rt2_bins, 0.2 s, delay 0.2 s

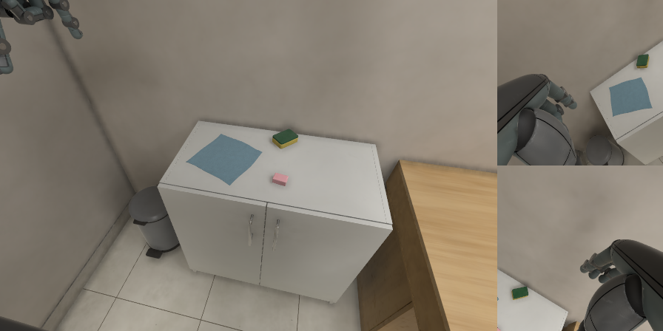R 709 -35 798, 0 0 -100, 100 0 0, 114, tips 18 -13 147, 25 124 148, 5 125 149, -15 125 145, -33 123 122. L 452 410 547, 0 0 -100, -100 1 0, 83, tips 18 13 147, 19 -124 147, 7 -52 89, -12 -48 79, -26 -47 71. Head 13 45. Camera 135 21 682, 69 15 -70, 22 -98 0

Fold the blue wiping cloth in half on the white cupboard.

0 128 128 128 128 128 128 0 128 128 128 128 128 128 128 128 128 128 128 128 128 128 128 133 132 129 126 125 125 69 128 128 128 128 128 128 128 128 128 128 128 128 128 128 128 128 128
